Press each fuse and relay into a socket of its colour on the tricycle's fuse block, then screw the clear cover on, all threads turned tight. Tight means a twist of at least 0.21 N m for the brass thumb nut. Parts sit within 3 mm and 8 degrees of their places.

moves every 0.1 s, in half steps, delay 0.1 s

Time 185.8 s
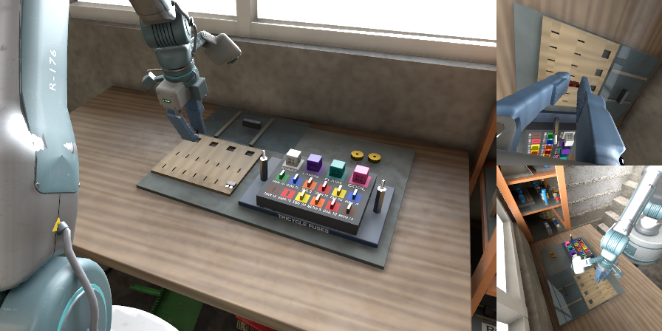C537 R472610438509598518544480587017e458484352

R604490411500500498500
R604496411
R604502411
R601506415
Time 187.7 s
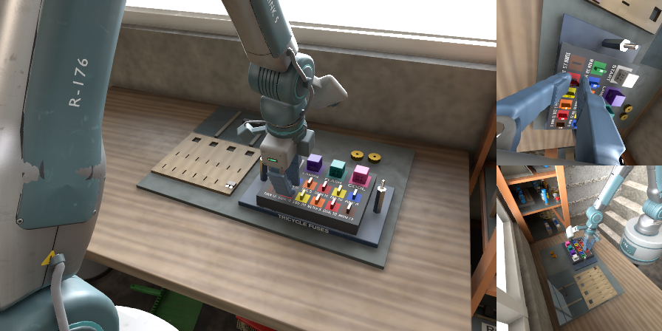C537 R516620402510598520544478587015e478481341

hold
hold
R498482500500498500500
R498466500500492498500
R495456503504470499500
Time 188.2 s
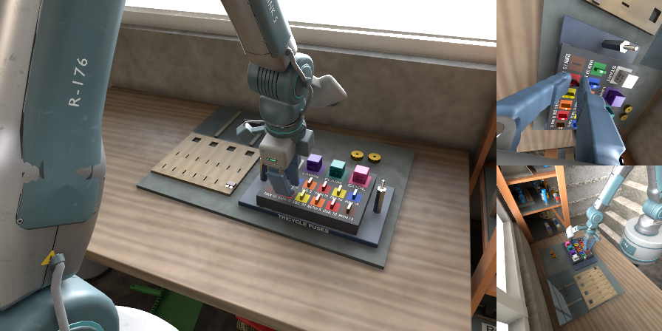C537 R516618403510598520543478587015e477480339

R488458508506444499500
R480462518506430499500
R470464526506428501500
R458470534508426502500
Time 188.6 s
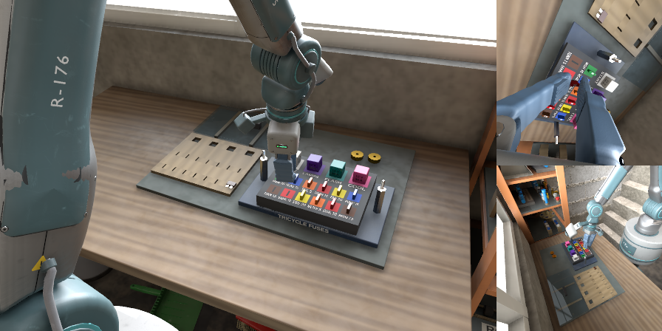C537 R513610405502597525507475596015e476478335

R451476539507426504500
R448482542507426504500
R448488544507428506500
R446492542507428506500
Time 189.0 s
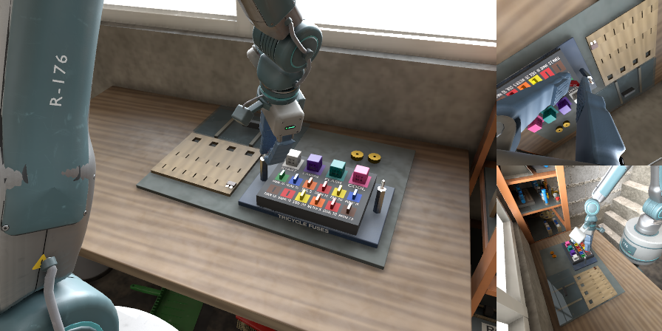C537 R503606413487595527458470586015e476479338

R446494542507428506500
R447498540505428507500
R449500540505428507500
R449504538503428507500
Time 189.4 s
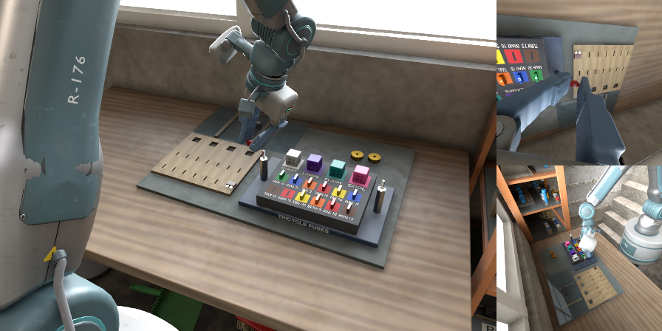C537 R492605422471594519423466554015e477484347

R449508538503428507500
R452514535502428509500
R457520532502428509500
R462526525500428508500
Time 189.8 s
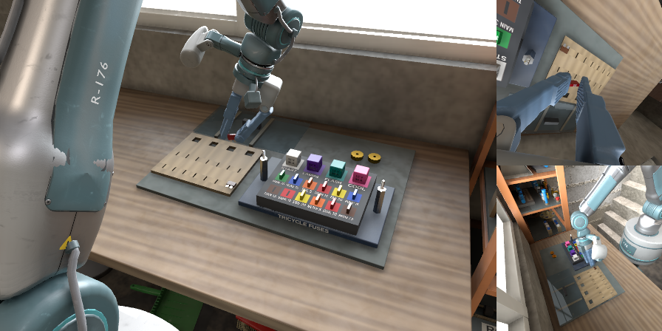C537 R482608430461592502408461508015e477493359

R469530520498428508500
R477532514496428507500
R484534509497428505500
R489534502497428505500
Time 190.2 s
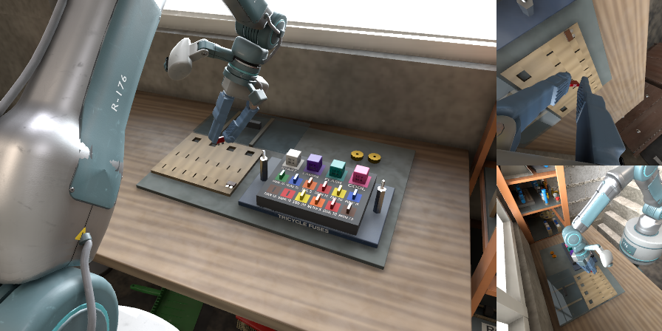C537 R476614434461590480418456462015e475506372

R494532499497428505500
R499528496495428505500
R503524495495432503500
R503524496498454502500
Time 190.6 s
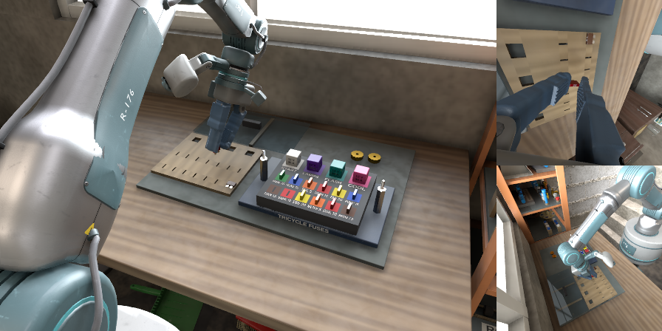C537 R476621434473588460449452429015e471517381

R501522496498476500500
R501514496
hold
hold
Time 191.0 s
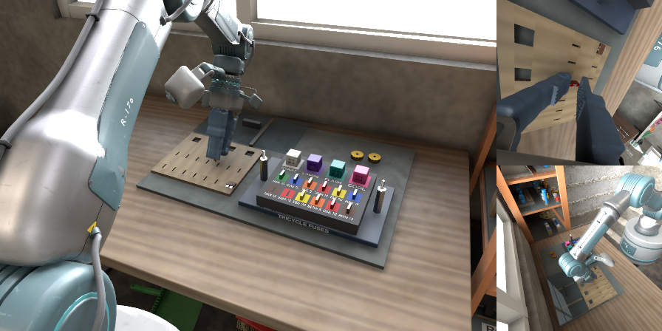C537 R476625434480587455462450422015e470520383

hold
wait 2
R503496496
hold
hold
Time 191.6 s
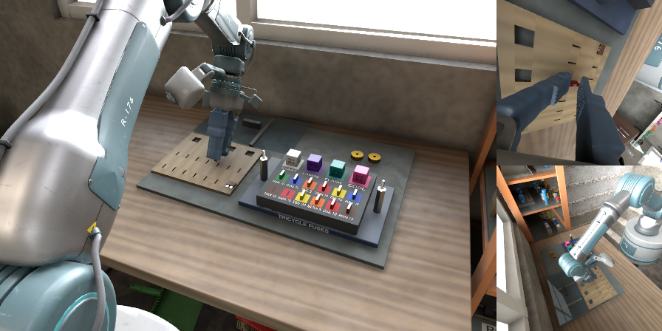C537 R476625434480587455461451422015e470520383

hold
R502500498499500506500
R506500501498498510500
R506502501
R500502498500500502500
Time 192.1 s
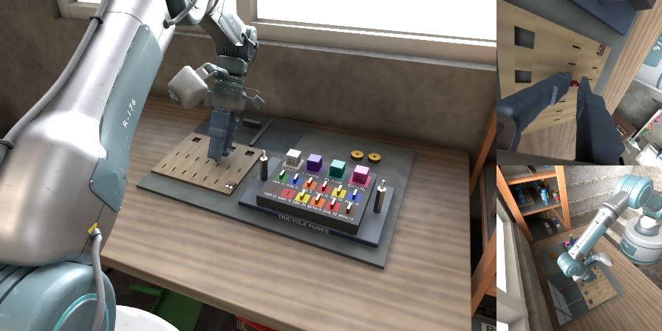C537 R477626434477585454464448422015e472523384

R497502495
R497502495
R498502498
R498502498
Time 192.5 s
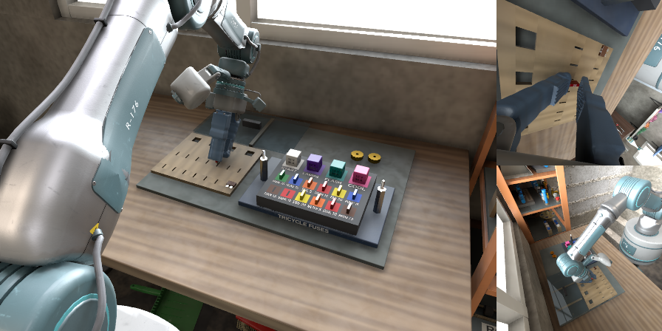C537 R476627434476585454464448423015e472523384

R498502498
R499502496
R499502496
hold
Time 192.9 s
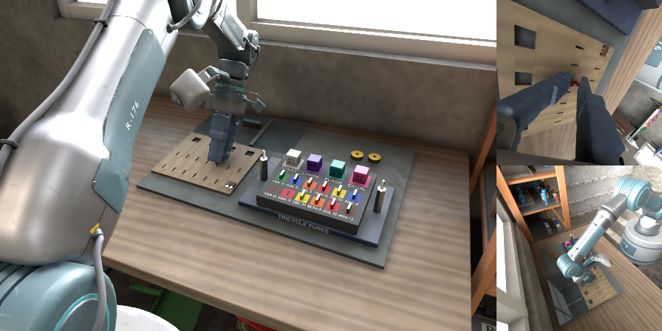C537 R476627434476585454464448423015e472523384

R500500498
hold
hold
hold
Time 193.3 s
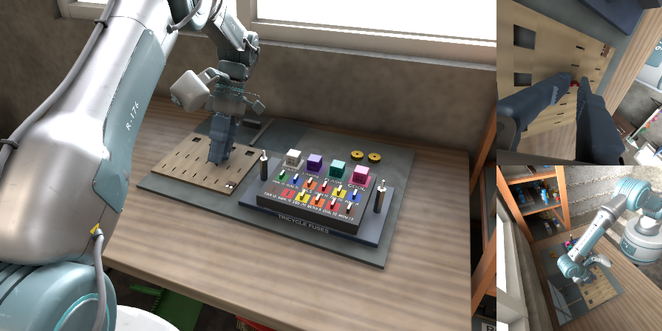C537 R476628434476585454464448423015e472523385

R500498498
R500500498500500500510
R500500498500500500504
R499498496500500500507
hold
R499492496500500500509
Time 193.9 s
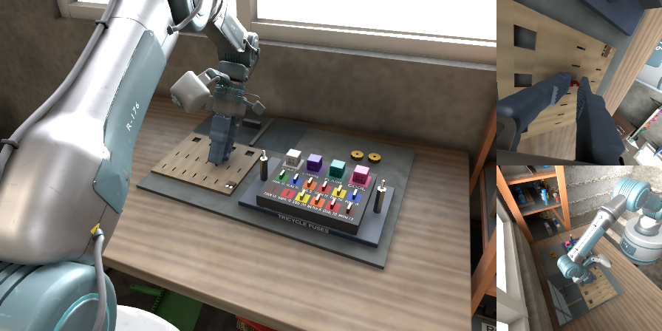C537 R476628434477585453464448423015e472524385

R500488498
R502486498
R500482498
R501474496
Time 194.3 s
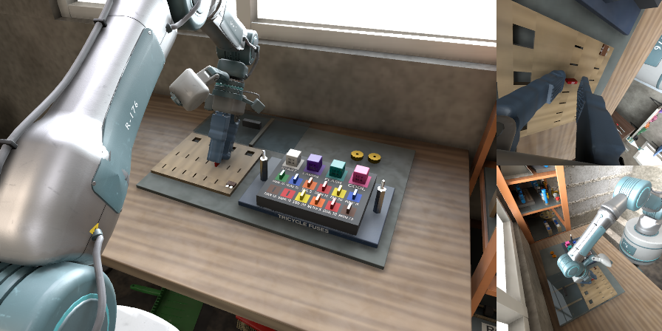C537 R476626434477585453464448423025e472522384

R498472498
R500474498
R500484498
hold
